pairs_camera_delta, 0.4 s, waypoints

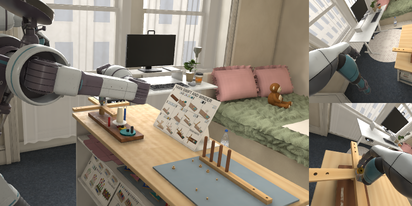R -342 -11 2148, -8 95 29, -8 -29 95, 23, tips 21 36 152, 33 79 154, 9 80 154. L -710 -301 2098, -6 95 29, -19 27 -94, 119, tips 21 14 152, 30 -130 154, 6 -130 154. Base. Camera 755, 7 -95 -29

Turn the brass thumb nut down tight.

R: position x=+1 y=+0 z=+1 rotation rx=-3.1 ry=+42.7 rz=+12.7 grip=-15 thumb thumb_x=+2 thumb_y=+13 thumb_z=-4 index index_x=-1 index_y=-5 index_z=-1 middle middle_x=+0 middle_y=-7 middle_z=-3 | L: position x=+0 y=-1 z=+0 rotation rx=+0.1 ry=+0.0 rz=+0.0 | base forward=+0 left=+0 turn_left=+0.0
